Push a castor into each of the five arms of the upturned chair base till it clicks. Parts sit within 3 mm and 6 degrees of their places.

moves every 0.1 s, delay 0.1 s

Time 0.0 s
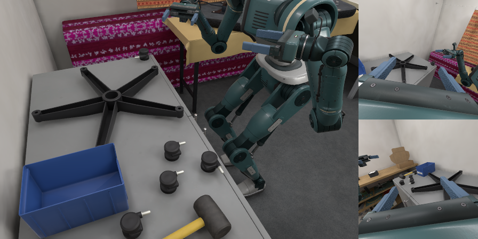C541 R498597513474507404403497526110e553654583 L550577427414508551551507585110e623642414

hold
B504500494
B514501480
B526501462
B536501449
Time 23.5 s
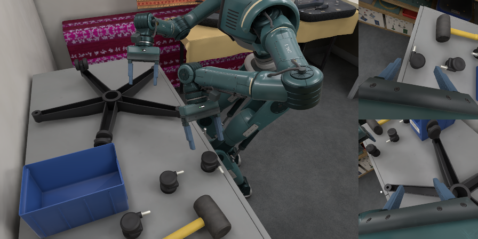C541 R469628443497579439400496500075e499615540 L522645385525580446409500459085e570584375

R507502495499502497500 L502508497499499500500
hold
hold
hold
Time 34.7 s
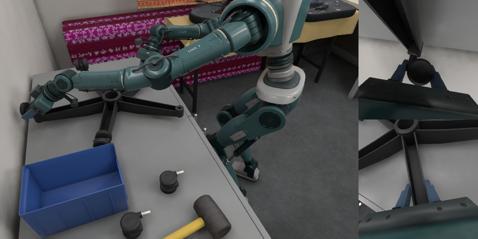C541 R459654493466578448416500555035e542624558 L366646426419559499504503400052e484603422

hold
hold
hold
R501498500500500500525 L499496500501499500518
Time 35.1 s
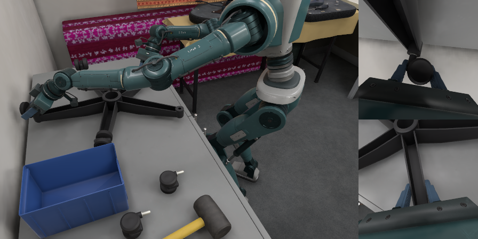C541 R459655493466578448416499555035e542624558 L366645426420560497504501400052e484602421

R501497500
R500497501 L500498500
R500496501 L501500500
R501488502e500500500 L504490500
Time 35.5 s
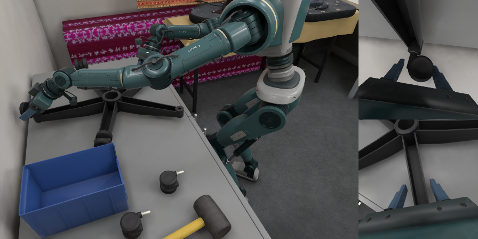C541 R459654493466578448416499554060e542623559 L366644426420560497505502400070e484602422

R502478506 L509478500
R501466514 L519466503
R498459525 L530461506
R496464535 L540466509
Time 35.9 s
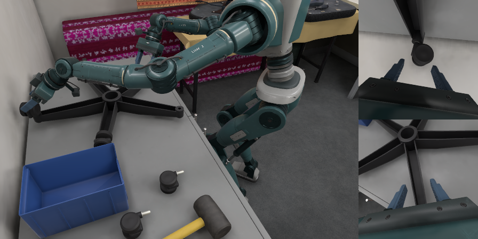C541 R459640500466578448416499555060e540620564 L374631427420560497505502400070e490597408

R494473543 L546475511
R493483543 L544484511
R494489536 L538491510
R495493527 L528495508
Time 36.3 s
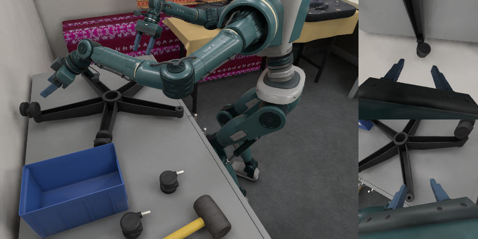C541 R457631518466578448416499555060e540615573 L393622432420560497505502400070e501590394

R497497517 L517497505
R498499509 L509499502
Re501502498 L503501501500500500500
R500500500
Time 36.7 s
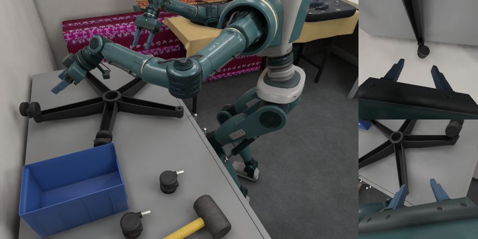C541 R456630522466579448416500554060e540615575 L398621433420560498505503400070e503588391

hold
B500500501
B496505505
B489512512
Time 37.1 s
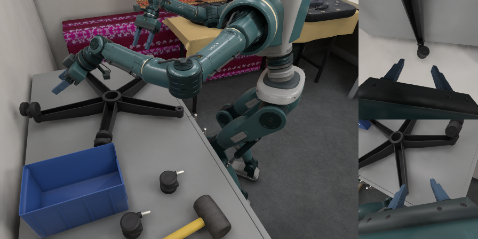C541 R456630521466578448416500554060e540615574 L398622432420560497505502400070e504588390

B481520520
R501499498500500500500 B476526527
B473528530
B474527529
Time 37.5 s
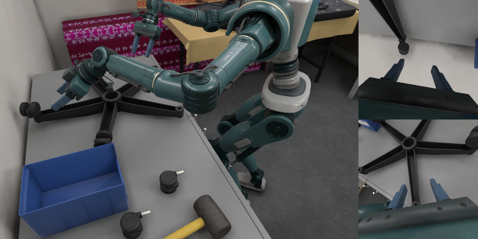C541 R458630500470578446413500548060e539615561 L406622407420560492512502401070e512588376

B478524525
B483519519
B491510510
B496504505
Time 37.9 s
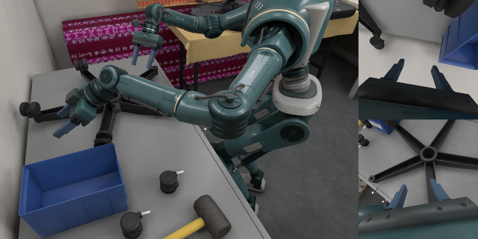C541 R462630477474579444409499542060e538615542 L417622381421560487519503402070e527588355

B496506507
B491514514
B485522521
B481527526
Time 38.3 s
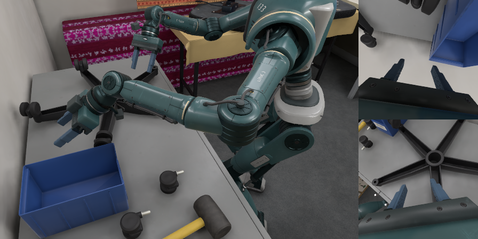C541 R463630466476578443408500538060e537615533 L422622368422560483523502403070e533588346

B479530528
B479529528
B482525525
B486519519
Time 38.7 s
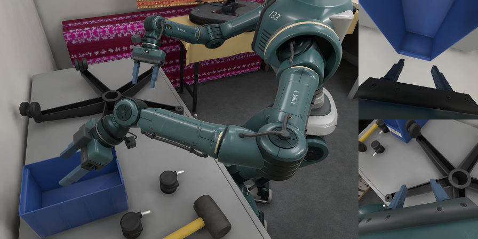C541 R468630442480579441405500531060e536615517 L434622341423560477530503405070e545588330

B492512511
hold
hold
hold
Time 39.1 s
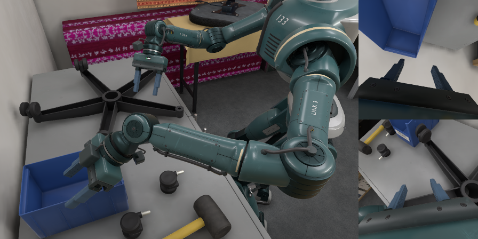C541 R470630434482579441404500529060e536615508 L439622332424560475533503406070e552588321

hold
hold
hold
R497500506500501500515 L508497505502500494515
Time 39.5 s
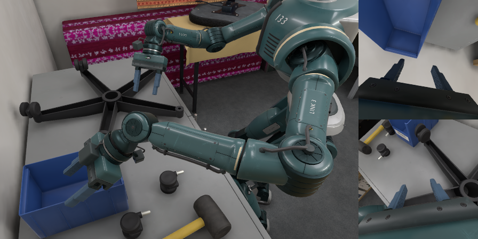C541 R470630434482578441404500529060e536615508 L439622332424560475533503406070e552588322

R493501513500502500500 L518495511504500487500
R488501522500504500500 L526494517507501479500
R485501527500505500500 L532495521510501472500
R483501529500506500500 L536497523512501468500
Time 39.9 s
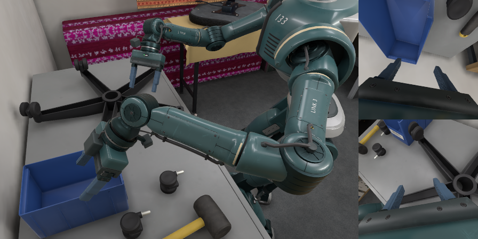C541 R466630441479578442406500533075e536615511 L448620337440578480533502406085e551587322

R483501530500506500500 L537500524512501466500
R484502530500506500500 L539505525512501465500
R483503530500507500500 L540510526512501465500
R483504529500507500500 L539517524512501467500e482503512
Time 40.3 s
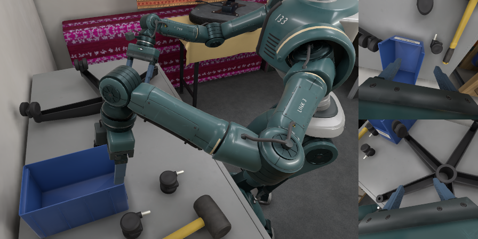C541 R459631454474578444409500542075e537613517 L464621347486599496534501406085e541588327

R484504529500506500500 L539524523512501467500e485501510
R485506528500506500500 L536529521510501470500e490499507
R484507527500506500500 L532534520509501474500e494500505
R486508524500505501500 L527536516507500480500e495504504
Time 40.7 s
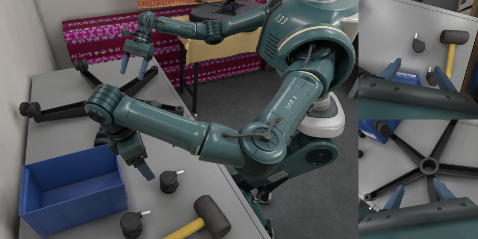C541 R452633467469578446414500550075e537612521 L481632357532594512533500406085e535589331

R489507520500504501500 L520533511504500487500
R493506514 L514526507502500493500
R496503508500501500500 L507517503501500497500
R498502504 L503509501
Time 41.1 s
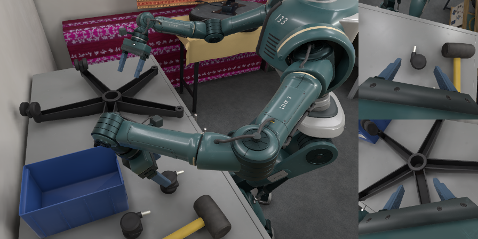C541 R448636475466578448416500554075e537611523 L489645361548586516533500406085e535592332

hold
hold
hold
L502508500500499500500
L504518501501498500500
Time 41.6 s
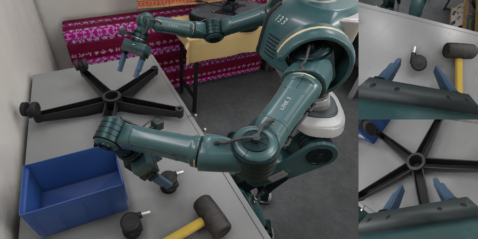C541 R448636475466578448416500555075e537611523 L490647361549586517533500406085e535593332

L506525501
L507528502500499501500
L507525502
L506521502500499500460
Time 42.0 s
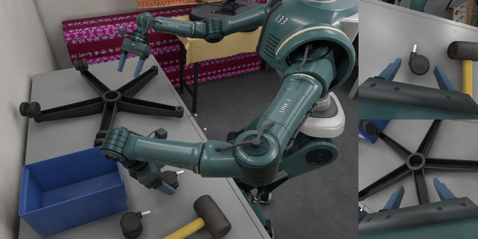C541 R448636475466578448416500555075e537611523 L493658362548586518535501406085e537596331

L503513502500500500460
L502506501500500500460
L501502500500500500460
L500501500500500500460
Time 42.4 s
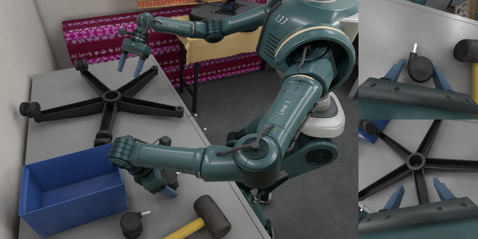C541 R448636475466578448416500555075e537611523 L494663362548586518535500406066e537597332

L500500500500500500460
L500500500500500500490
L500500500500500500490
L500500500500500500490
hold
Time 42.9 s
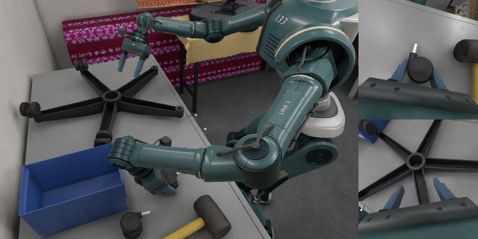C541 R448636475466578448416500555075e537611523 L494663362548586518535501406052e537597332

hold
R499505499 L500488502501501501500
R498510498 L500475505502502503500
R498516497 L500464514507505508500
R498520497 L500461525511508512500
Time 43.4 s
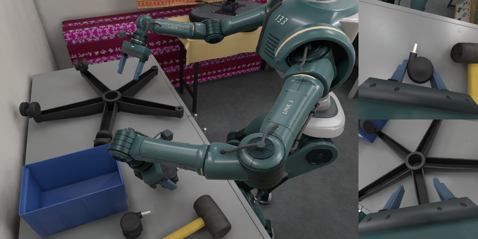C541 R447640475466578448416500555075e537612522 L494654365543588521531507405052e540594329

R498523497 L499463533514511516500
R498523497 L499470537515513519500
R498521497 L499476540516515522500
R498516498500500500460 L499480541515515523500
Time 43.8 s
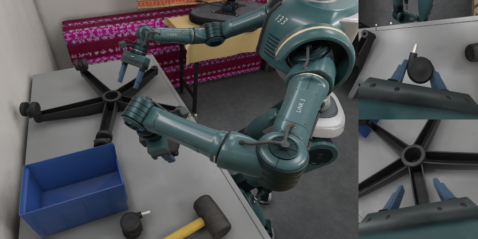C541 R446649473466578448416500554075e538614520 L494641379526591532510531405052e544590326

R499511498500500500460 L499483541514515524500
R499507499500501500460 L499487542513515526500
R500503500500501500460 L498490542512514527500
R500501500500500500460 L498491542510514527500
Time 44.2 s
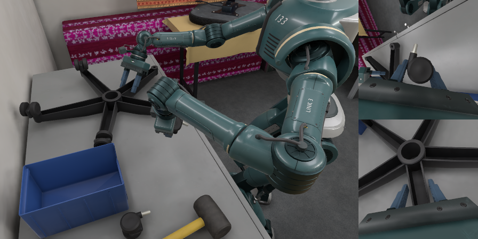C541 R445654473466578448417500555042e538615518 L494633400498587550469547417052e550587322

R500500500500500500460 L498493542509514528500e502498499
R500500500500500500490 L498494542508513529500
R500500500500500500490 L497494541506512529500
R500500500500500500490 L498496540505511529500
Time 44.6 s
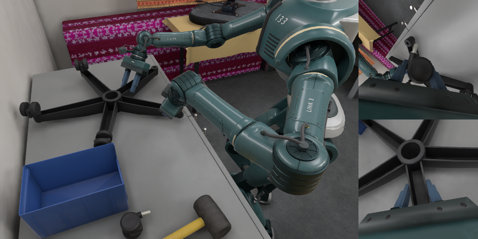C541 R445654473466578448416500555040e538615518 L494630417477576561439538431052e550587322

L498498539504510528500
L499500535503509526500
L499505528502506521500
L499509521502504516500
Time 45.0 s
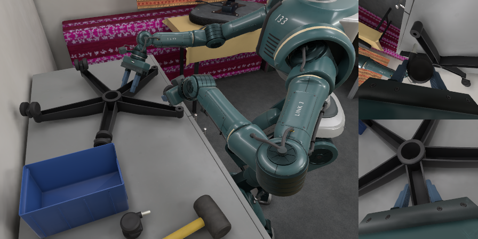C541 R445654473466578448416500555040e538615518 L494630434458557571418510444052e545595326

L500511513501502510500
L500511506500501505500
L500507502
hold
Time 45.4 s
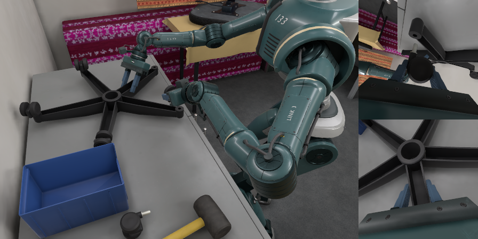C541 R445654473466578448416500555040e538615518 L494634438455552572416502446052e544600328

hold
hold
R500503500 L502503502
R500505500 L504506503
R500507500 L504508502
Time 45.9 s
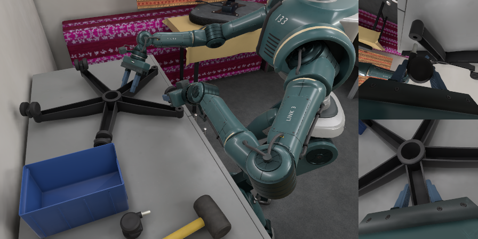C541 R445654473466578448416500555040e538615518 L495635438455552572416502446052e544601328

R500510500 L501509501
L499510500
L499510500
L499510500
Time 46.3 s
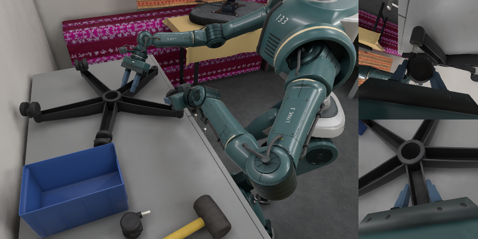C541 R445654473465577447416500555040e538615518 L495639439455552573416502446052e544603329

L499512500
L499513500
L499513500
L499513500
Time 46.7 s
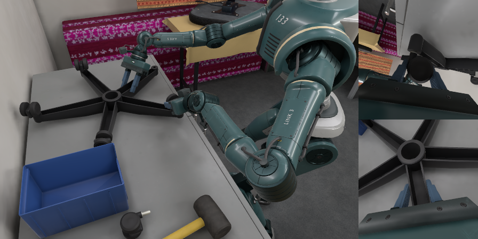C541 R445654473465577447416500555040e538615518 L495644439455551573416502446052e545605329

L499517498
L499516498
L498512498
L498502498
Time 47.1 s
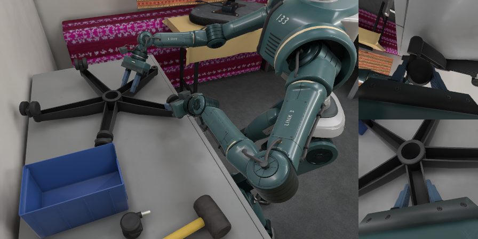C541 R445654473464577447416499554040e538615518 L496645439455550574415503447052e546607329

L498493497
L499493498
hold
hold
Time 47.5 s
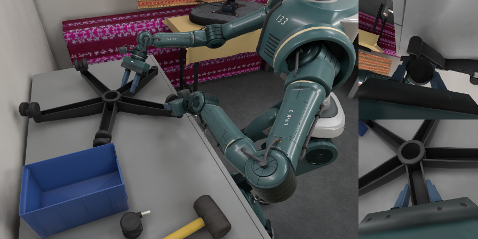C541 R445654472465577446417500555040e538615518 L495644439454552572416502446052e545606329

hold
R501509501502500499519 L501496501501500499518
R501508501 L501497501
hold
R500497500 L500499499
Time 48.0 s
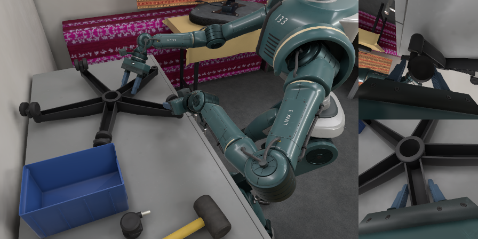C541 R445656473466578447417500555059e538615518 L495643439455552572416502446070e545605329

R501493501e501501500 L501490495501500499500
R501488503 L502479490502498497515
R502482503 L502469481503495492500
R502477505 L500465473505492487500
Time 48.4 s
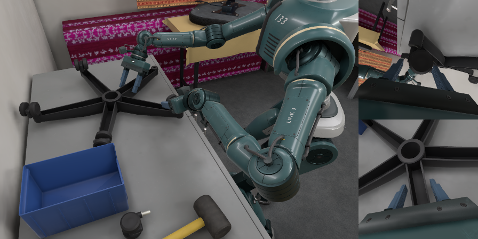C541 R446653473466578448416500555059e538615518 L495638437455552572417505445079e546601327

R503475505 L498469468506490483500
R503474505 L497474465507488480500
R503474505 L494479463508486479500
R504475505 L493482462509485478500
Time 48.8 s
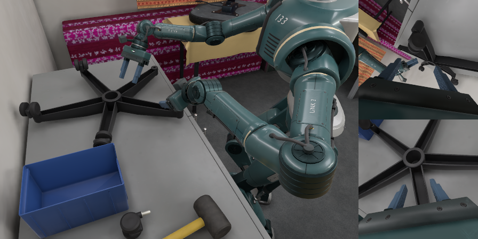C541 R447642475466578448417500555059e538613522 L494625423457557570431529434085e555586320

R503478505 L493485461509484476500
R502481505 L493487460508482475500
R502487503 L492489458508481475500
R501492502 L492491457508480475500
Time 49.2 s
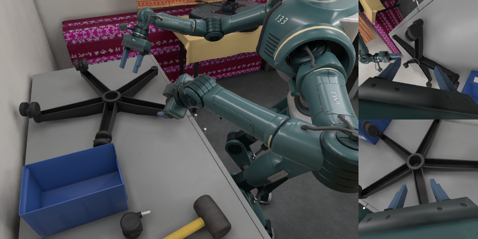C541 R448632478466578448417500555059e537610526 L491618405461564566465557425085e566577317

R501496501 L492494457508479475500
L491497457507478476500
L491500456507478476500
L491502455506477476500
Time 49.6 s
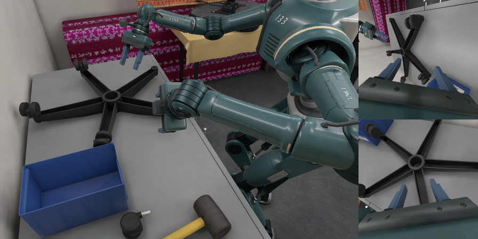C541 R449630478466578448417500555059e537609526 L486615383467571562521569431085e571572316

L491505457505477477500
L491508457505477477500
L490511456505476477500
L490513457504476478500
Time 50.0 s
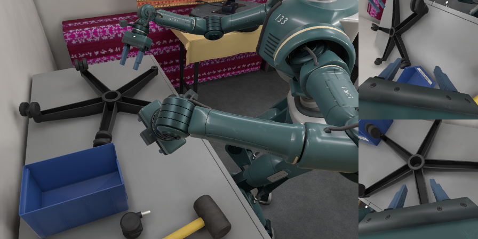C541 R449630478466578448417500555059e537609526 L482617363473578557566558452085e569573316

L491516458504476479500
L491519457503475480500
L491522459502475480500
L491524459502475480500
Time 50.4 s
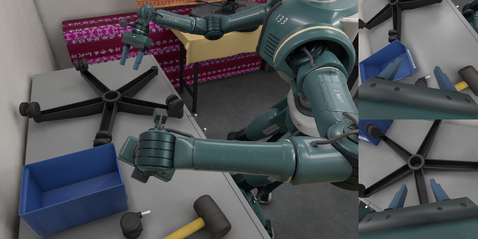C541 R449630478466578448417500555059e537609526 L477625344478583551593534486085e563578317

L491528461502476482500
L491531464501477483500
L492532472500480486500
L493530482500486490500e485511508
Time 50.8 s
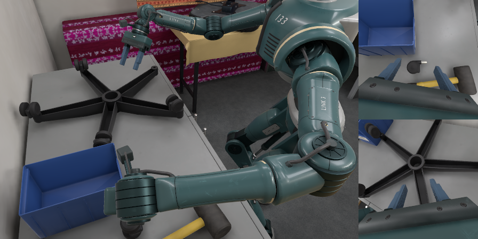C541 R449630478466578448417500555059e537609526 L474636329483586547598509518085e556585319

L495525491499492495500
L496517498499496498500
L499509500
hold
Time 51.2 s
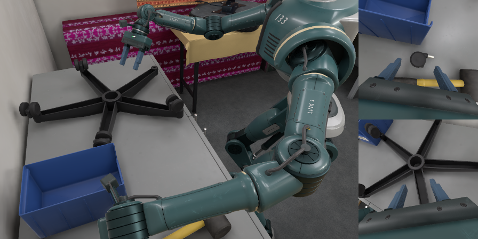C541 R449630478466578448417500555059e537609526 L472646324485588545594500533085e551589322

L500500500
hold
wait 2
L499508502500499500500
L498517504500498500500
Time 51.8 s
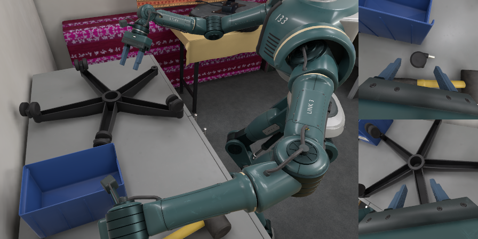C541 R449630478466578448417500555059e537609526 L472647324485588544594500533085e551589322

L497524506
L497526506500499501500
L497525506
L498520505500499500460
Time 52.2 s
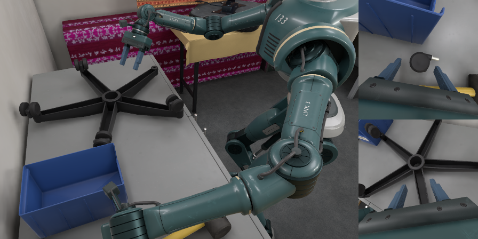C541 R449630478466578448417500555059e537609526 L471657327483588544594500535085e550592323

L498513504500500500460
L499507503500500500460
L500502500500500500460
L500500500500500500460
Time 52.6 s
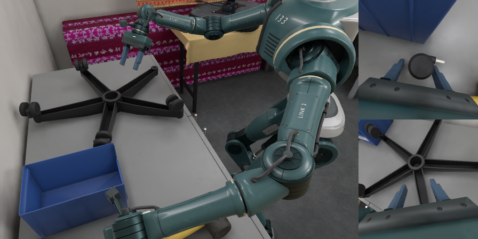C541 R449630478466578448417500555059e537609526 L470663328483588544594500535066e548595324

L500500500500500500460
L500500500500500500490
L500500500500500500490
L500500500500500500490
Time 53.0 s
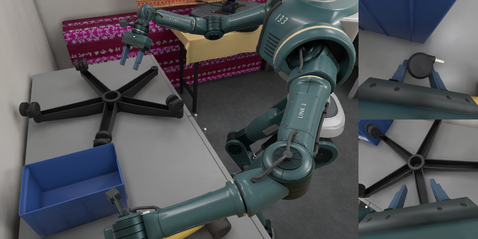C541 R449630478466578448417500555059e537609526 L470663328483588544594500535050e548595324

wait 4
L506489501500501500500
L513476503500503499500
L521464508500509498500
L528458515500516496500
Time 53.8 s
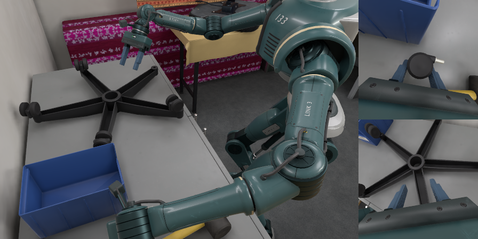C541 R449630478466578448417500555059e537609526 L475654330487589545596499529050e554589321

L529461521500524495500
L528469527502532494500
L525480530504536494500
L522486532506538495500
